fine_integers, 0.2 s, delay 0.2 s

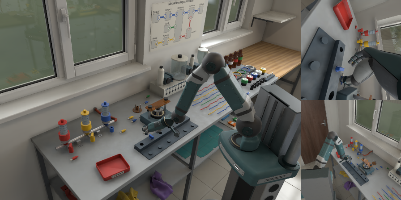R 417 -342 83, -6 -54 -84, 99 -11 0, 48, tips 15 15 124, 21 78 125, 4 79 125. Base. Camera 800 749 1025, -27 -81 -53, -96 28 5
41652,-34158,8290,20015,18000,-5970,4821,1519,1526,12410,2131,7828,12540,364,7865,12519,0,0,0

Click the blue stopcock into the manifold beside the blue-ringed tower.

41674,-34379,6092,20044,17998,-5961,4799,1555,1516,12392,2127,7835,12537,368,7871,12515,2,0,2
